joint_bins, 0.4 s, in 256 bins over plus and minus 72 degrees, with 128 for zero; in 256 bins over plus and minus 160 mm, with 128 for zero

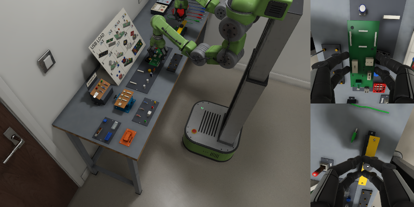R joints 13 -24 86 48 124 143 -82, 468 -287 985, 0 0 -100, -97 -22 0, 0, tips 18 -7 146, 18 6 146, -18 5 146, -18 -8 145. L joints -17 -7 56 61 125 141 -39, 496 74 932, 0 0 -100, 100 -1 0, 55, tips 18 35 147, 18 -35 146, -18 -35 146, -18 35 146. Torso joints 778. Base. Camera 75 1136 1997, 22 -54 -81, -93 -38 -1

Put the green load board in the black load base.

128 128 128 128 128 128 128 0 128 128 128 128 128 128 128 128 128 128 128 128 114 126 130 131 124 133 138 80 128 128 128 128 128 128 128 128 128 128 128 128 128 128 128 128
